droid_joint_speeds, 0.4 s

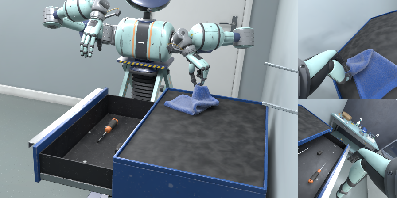R joints 112 33 -76 107 -101 99 -108, 517 -89 341, 0 0 -100, 100 0 0, 96, tips 15 -12 123, 21 106 124, 4 106 125, -13 107 122. L joints 126 61 -110 124 75 -115 120, 459 366 241, 2 7 -100, -37 -93 -8, 0, tips 16 -37 123, 16 -58 124, 6 -45 63, -10 -43 56. Torso joints 323. Camera 1979 574 779, -89 -25 -38, -29 96 6

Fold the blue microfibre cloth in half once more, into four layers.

[0.00, 0.00, 0.00, 0.00, 0.00, 0.00, 0.00, 0.00, 0.000, 0.000, 0.000, 0.000, 0.000, 0.000, 0.000, 0.000, 0.000, 0.000, 0.000, 0.000, 0.00, 0.00, 0.00, 0.00, 0.00, 0.00, 0.00, 1.00, 0.000, 0.000, 0.000, 0.000, 0.000, 0.000, 0.000, 0.000, 0.000, 0.000, 0.000, 0.000, 0.000]
